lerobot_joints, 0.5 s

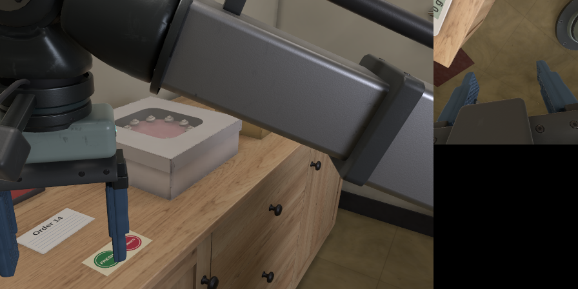R joints -76 110 121 122 0 -110 74, 224 675 240, 0 0 -100, 2 -100 0, 79. Camera -84 624 467, 89 -23 -40, -24 -97 4
{"j1.pos": -75.5, "j2.pos": 110.3, "j3.pos": 121.5, "j4.pos": 121.5, "j5.pos": -0.1, "j6.pos": -110.3, "j7.pos": 74.3, "grip.pos": 84}

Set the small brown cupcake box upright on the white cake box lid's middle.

{"j1.pos": -66.1, "j2.pos": 110.4, "j3.pos": 113.3, "j4.pos": 113.3, "j5.pos": 0.2, "j6.pos": -110.4, "j7.pos": 60.3, "grip.pos": 40}
